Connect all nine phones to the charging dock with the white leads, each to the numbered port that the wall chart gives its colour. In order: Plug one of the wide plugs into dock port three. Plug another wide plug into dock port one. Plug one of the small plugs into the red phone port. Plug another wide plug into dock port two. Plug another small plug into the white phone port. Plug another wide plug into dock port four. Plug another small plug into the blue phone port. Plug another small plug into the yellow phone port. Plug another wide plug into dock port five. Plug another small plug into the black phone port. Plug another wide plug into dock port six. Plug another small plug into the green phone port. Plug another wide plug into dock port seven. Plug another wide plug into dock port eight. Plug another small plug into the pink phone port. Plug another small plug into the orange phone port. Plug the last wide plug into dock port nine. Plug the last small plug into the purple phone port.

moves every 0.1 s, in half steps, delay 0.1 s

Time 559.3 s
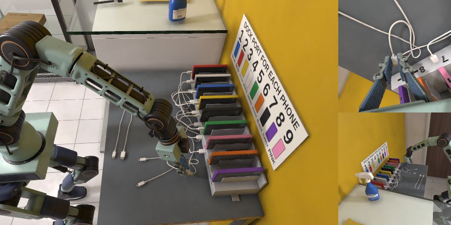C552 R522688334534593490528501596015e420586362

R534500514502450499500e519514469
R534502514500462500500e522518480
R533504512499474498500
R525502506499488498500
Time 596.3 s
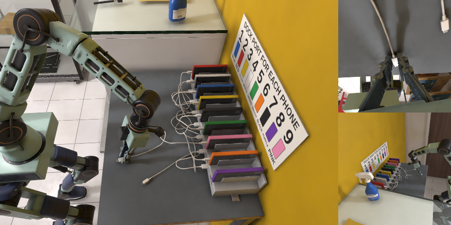C552 R467695348469594488536500407015e416590388

R510478497500488500500
R521472494500478500500
R532472489500466500500
R543476486500454500500
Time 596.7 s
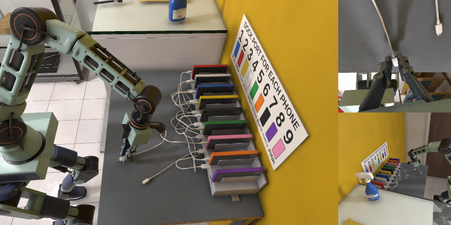C552 R468691347470594486542500409015e415589387

R547480485498448501500
R547482485500446500500
R549482484500446500500
R550480483500446500500
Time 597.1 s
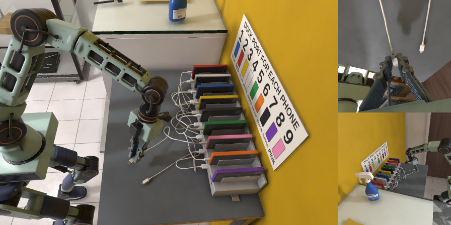C552 R479685344477594474575500433015e416589386

R547484482500448500500
R547484482500446500500
R549482481500446497500
R549482481500446497500
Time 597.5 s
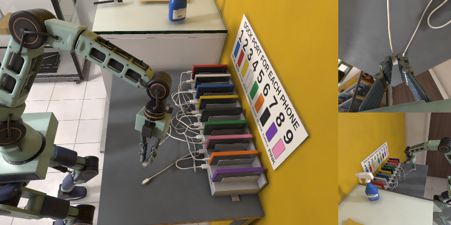C552 R490681340489594467595501469015e416588383

R549482481500446500500
R549482481500446500500
R549482481500446500500
R546484481500446497500
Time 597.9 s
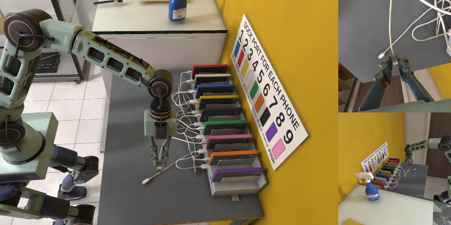C552 R501677336503594465599500511015e416587378

R549484481500446497500
R548482480500446500500
R549482478500446500500
R549484478502446499500
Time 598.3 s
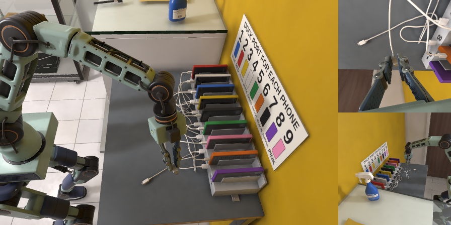C552 R511673332517594470587500550015e417585371

R546488481502446499500
R545496479500446497500
R537514483500446497500
R530528486499446498500
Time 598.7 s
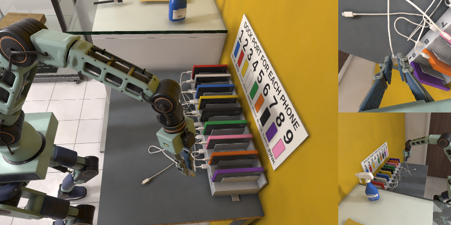C552 R522671327528594479559500581015e419586363

R523542487500446500500
R518550488502446499500
R516554487502448499500
R512550490502452499500
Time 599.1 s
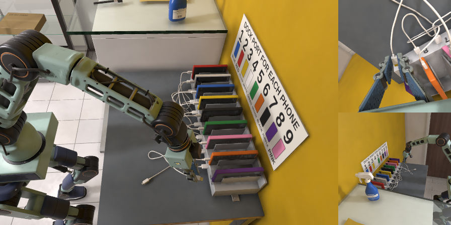C552 R528679324534594492522500598015e423588353

R517538492500462500500
R521524494499476498500
R520512499500488500500
R514502502
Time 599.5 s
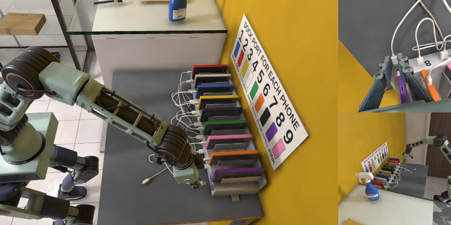C552 R531687322535594502495500600015e428592345

R508500501
R501500502
hold
hold
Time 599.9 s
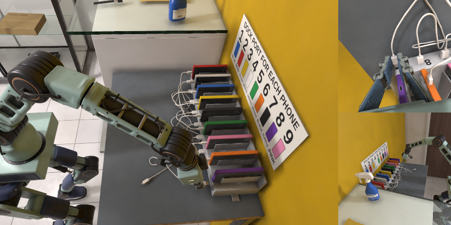C552 R534688322535594503492500600015e429594344

R506500501
R514500502499500498500
R521500501
R524500501
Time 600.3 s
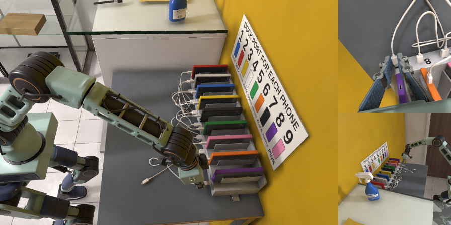C552 R535688322536593503492500600015e430595345

R524500501
R525500503500500497500
R522500502
hold
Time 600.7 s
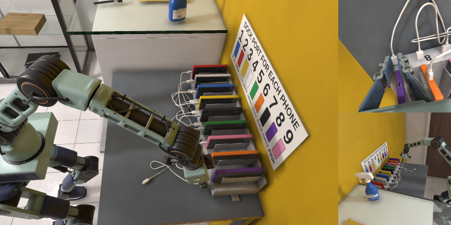C552 R538688323535594502492500600015e433598345

R507500502
R501500502
R500500500
hold
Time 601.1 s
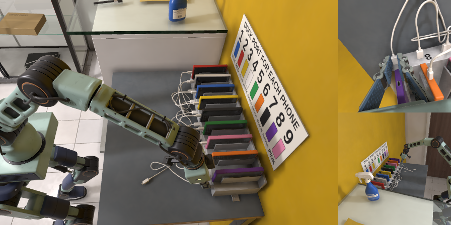C552 R538688323536593502492501600015e433597345

hold
R501500502500500500510
R501500502500500500507
hold
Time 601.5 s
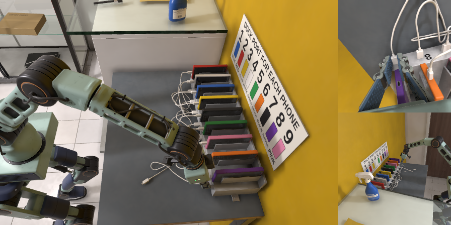C552 R539688323536593502492501600018e433597345

hold
hold
hold
R496490498
R492480499500502500500
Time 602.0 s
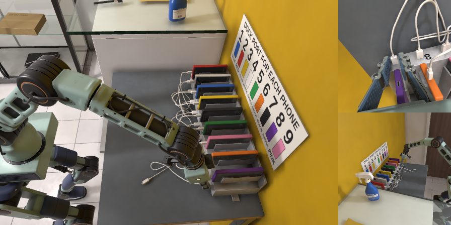C552 R538688323536593503492500600022e433597345

R484468500501508502500
R478462502501518504500
R476460502499532506500
R474466506499542508500
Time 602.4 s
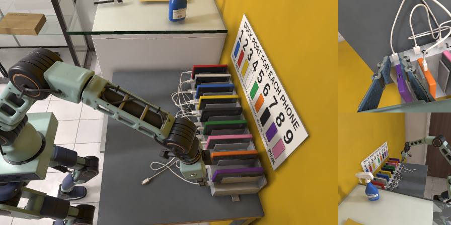C552 R535681323535594499502500600022e429594347

R474470506500550510500
R473474504503554510500
R473472504503554510500e502502537
R471474503503554507500
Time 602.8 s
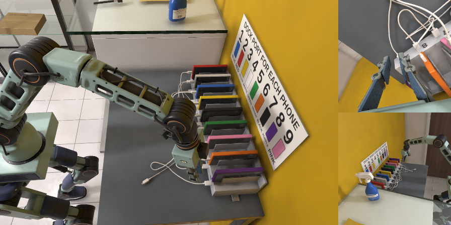C552 R528674324526596489539500592022e427591354

R471482505503556507500
R468490502502556506500
R468504505503556503500
R464512506501554502500
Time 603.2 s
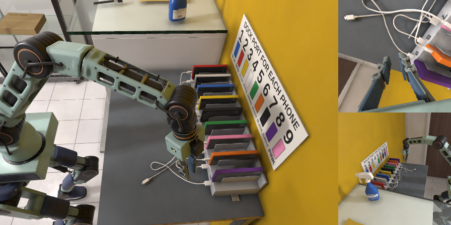C552 R522671325516597483574500567022e427591361

R465516505501554502500
R465518505500554500500
R464518503497556500500
R463518505494556499500
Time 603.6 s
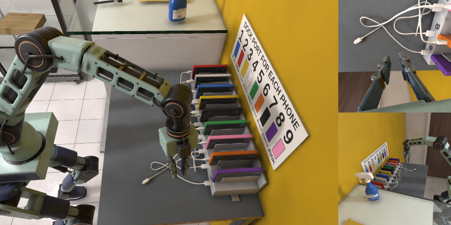C552 R514675326508597479595499531022e426591366

R465518505494554499500
R465518505493554501500
R465518505491554502500
R467518504490554503500
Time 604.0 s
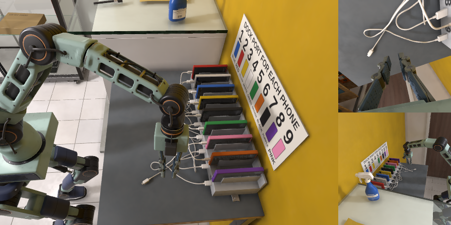C552 R507678327500597474600499494022e426592372

R467518504488554504500
R468518505487554506500
R468518505488554507500
R470518504489554509500
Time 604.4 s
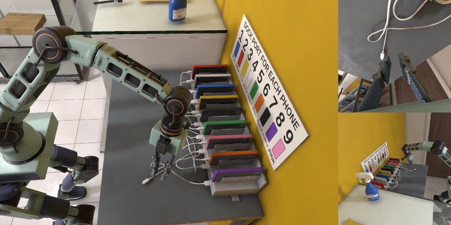C552 R499682328483593469587499450022e429597378

R470518501489550509500
R473518501490546510500
R480512501493534508500
R487508500497522505500
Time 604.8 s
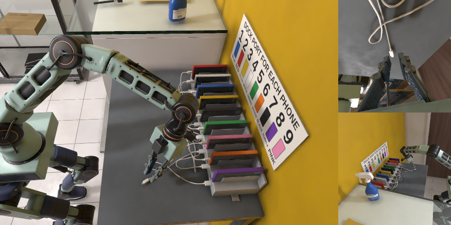C552 R492686328466589471563499422022e436604380

R493504501500510503500
hold
R500500500500500500500
hold
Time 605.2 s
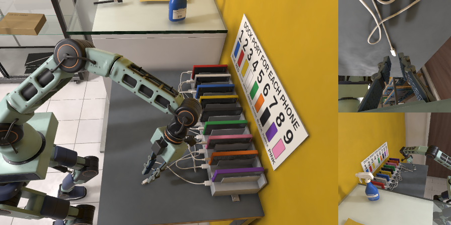C552 R491687328462589473557500418022e438607380

R498502501497500500500
R496510501489498493500
R493518503482496487500
R493524503482496487500
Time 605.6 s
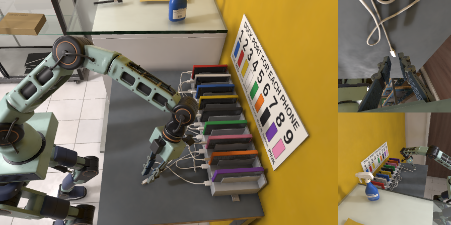C552 R491689328466588468558493419022e437606382

R496526501485496491500
R497524500493498495500
R498516501
R500508500499500498500
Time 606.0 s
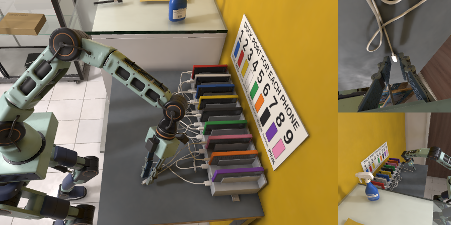C552 R489694329472587460559483421022e433605389

hold
R500502500500500500500
hold
R500502500500500500478
hold
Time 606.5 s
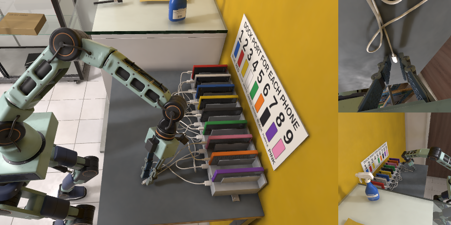C552 R490694329472587460559482421022e433605390

hold
hold
hold
hold
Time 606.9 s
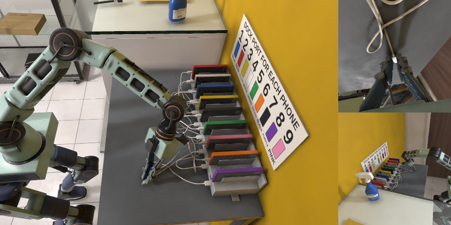C552 R490695329472587460559482421011e433605390

hold
hold
R500492500
R501484502500498500500
R504476499502492496500
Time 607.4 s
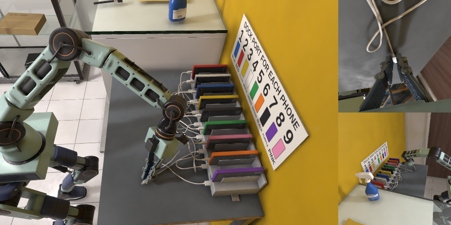C552 R490694329472587459559482421011e432605390

R507472499505482491500
R509472498510470487500
R512476496512460483500
R516482495513452482500
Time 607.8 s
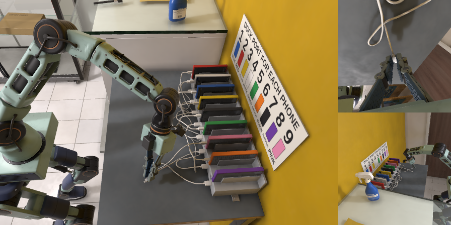C552 R491688328486591461570481431011e426598388

R516484495513450482500
R518484493515450480500
R518484493515450480500
R518486493515450483500
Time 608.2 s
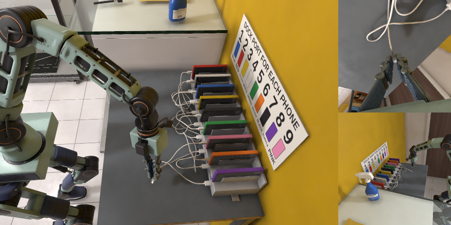C552 R495684327513595470588475460011e412585379

R521488494515450483500
R522488492515450483500
R521486491512448483500
R522488492512448483500
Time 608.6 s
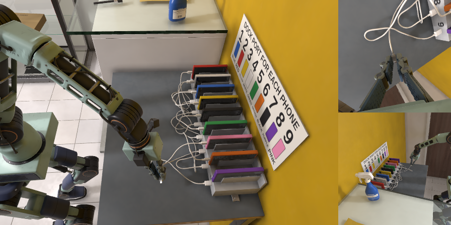C552 R500681325533594489594466493011e404578365

R522488492511448481500
R525488493509448480500
R525488493509450480500
R527488491508450478500
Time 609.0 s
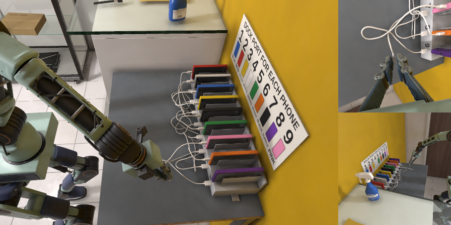C552 R505678324546588511584453525011e403577353

R528488490510450474500
R528488490510450471500
R528490490512452470500e545530448
R530490489515456467500
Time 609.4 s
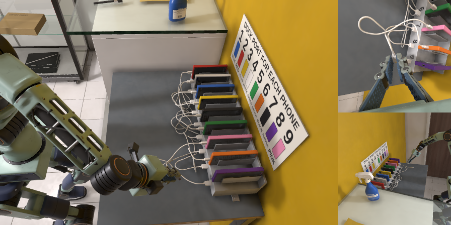C552 R511676321553577536559436549011e409581343

R530492489518460468500
R532496489522462467500
R535502490528464467500
R538508490535468470500
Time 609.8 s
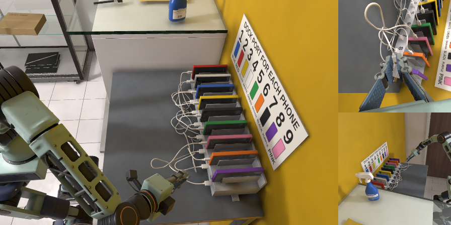C552 R518674319554556563526418551011e420591329

R538512490540470473500
R539516491543474480500
R541516493544478488500
R539512497535486495500
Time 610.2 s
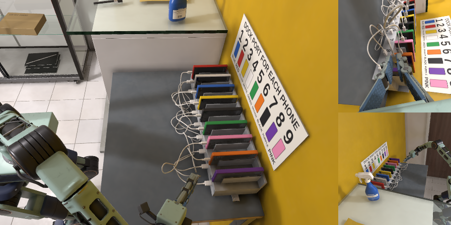C552 R526676317544525586501404527011e433616309

R536508500523492500500
R528504503511496501500
R518504503
R510502502
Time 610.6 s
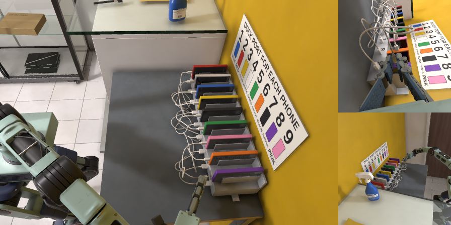C552 R532678316538512592499401513011e440640302

hold
R501502502500500500500
hold
R500500500
hold
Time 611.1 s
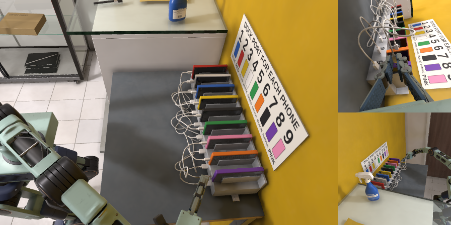C552 R534678317539511591499401513011e440641302

R503500500
R508500501
R514500502
R520500502
R522500502
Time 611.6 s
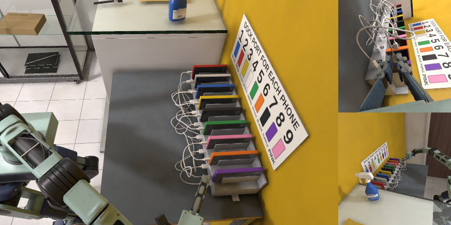C552 R535678317539512592499401513011e441643303

R522500502500502497500
R524502501
R517502502
R510500500
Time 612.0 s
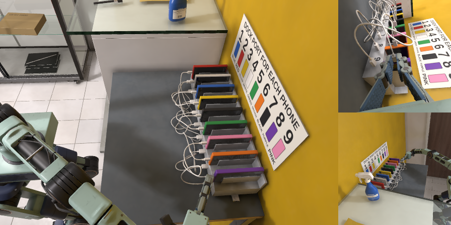C552 R538678317538511592498401513011e442650303

R506500501
R501500502
hold
hold
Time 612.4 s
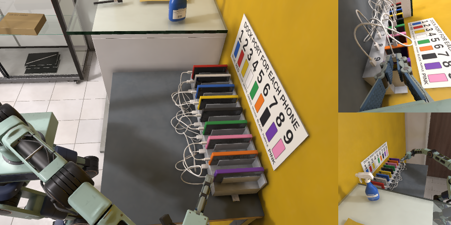C552 R538678317539511592498401513011e442648303

hold
R503500500500500500514
hold
hold
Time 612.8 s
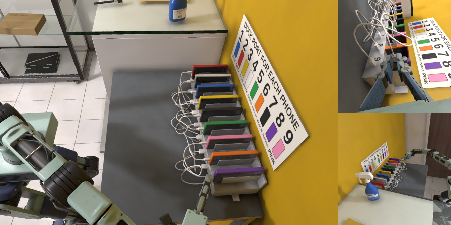C552 R538678317539511591498401513014e442648303

hold
hold
hold
R496500488
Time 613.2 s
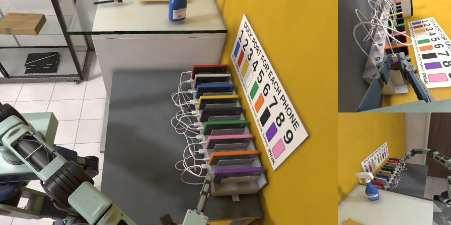C552 R538678317539511591498401513025e442648303

R490498478
R481492464
R469480455
R456462456
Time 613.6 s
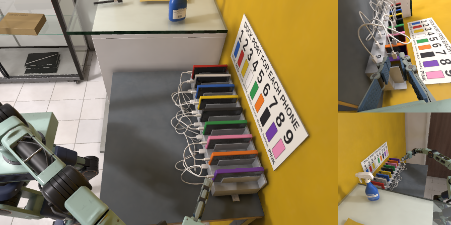C552 R535676311539511591498401513025e441650301

R444444463
R436430472
R437426479
R450442486
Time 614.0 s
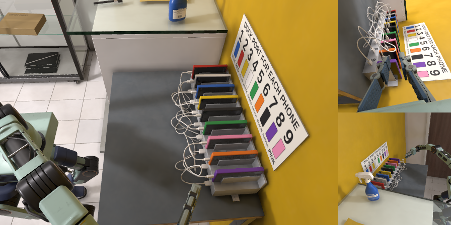C552 R523663303539511591498401513025e434636297

R468464492
R485484497e498486507
hold
hold
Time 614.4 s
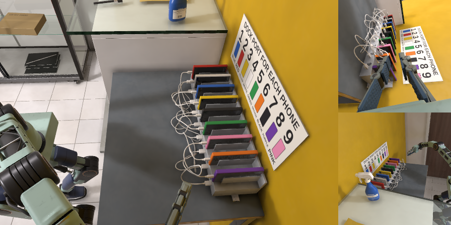C552 R516657302539512591498401513025e429625298

hold
hold
hold
hold
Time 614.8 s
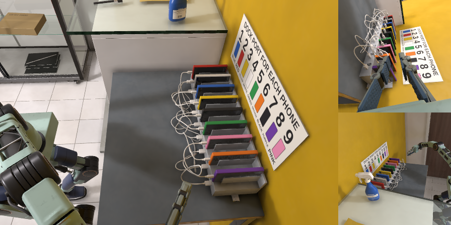C552 R516656302539511591498401513025e429626298

hold
hold
hold
hold
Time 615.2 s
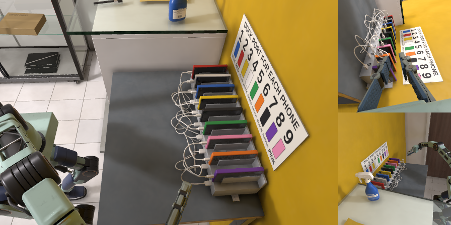C552 R516657302539511591498401513025e429626298

done
